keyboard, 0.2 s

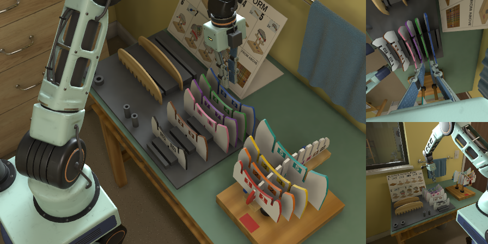R 114 977 896, 12 98 -17, 81 1 59, 17. Base. Camera 1195, -1 80 61, 100 1 0

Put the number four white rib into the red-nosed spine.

> a1 f29 w3
